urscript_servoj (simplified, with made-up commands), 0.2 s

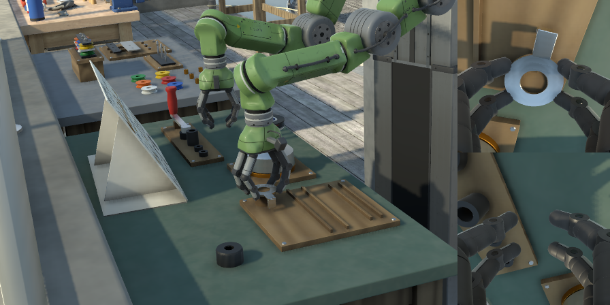R joints 11 -22 41 89 128 137 -26, 403 -261 78, 0 0 -100, -80 60 0, 30, tips 18 -23 146, 18 23 146, -18 23 146, -18 -22 146. L joints -9 13 42 34 146 107 -34, 575 121 47, 0 0 -100, 99 -15 0, 42, tips 19 29 146, 18 -29 146, -18 -28 146, -18 29 146. Torso joints 809. Base. Camera 1526 1302 686, -56 -76 -34, -79 61 -7
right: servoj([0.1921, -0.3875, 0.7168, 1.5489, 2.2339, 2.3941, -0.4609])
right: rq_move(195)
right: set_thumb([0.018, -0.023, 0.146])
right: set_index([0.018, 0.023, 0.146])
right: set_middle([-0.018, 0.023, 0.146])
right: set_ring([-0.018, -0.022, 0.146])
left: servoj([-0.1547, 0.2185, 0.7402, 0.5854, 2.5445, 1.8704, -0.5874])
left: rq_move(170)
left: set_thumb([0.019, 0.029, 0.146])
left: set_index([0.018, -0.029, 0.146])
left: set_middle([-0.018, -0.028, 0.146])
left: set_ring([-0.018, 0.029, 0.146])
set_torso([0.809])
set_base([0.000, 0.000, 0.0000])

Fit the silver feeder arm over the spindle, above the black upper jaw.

right: set_index([0.018, 0.023, 0.147])
right: set_ring([-0.018, -0.023, 0.146])
left: servoj([-0.1549, 0.2088, 0.7590, 0.5899, 2.5352, 1.8893, -0.5965])
left: rq_move(200)
left: set_thumb([0.018, 0.018, 0.144])
left: set_index([0.018, -0.011, 0.142])
left: set_middle([-0.018, -0.012, 0.141])
left: set_ring([-0.018, 0.011, 0.141])
set_base([0.000, 0.000, 0.0001])
